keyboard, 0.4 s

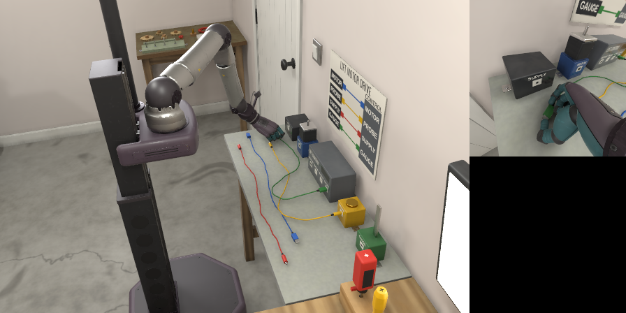R 110 1037 1668, 27 89 36, 80 0 -60, 21, tips 17 21 107, 17 70 108, 6 43 74, -10 40 66, -22 39 59. Base. Camera 1044, -4 56 83, 100 7 0

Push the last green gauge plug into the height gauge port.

> d2 r4 s3 q15 x16 thumb 1 18 -7 index 3 -16 -9 middle 0 0 -3 ring 0 0 -4 little 1 0 -3
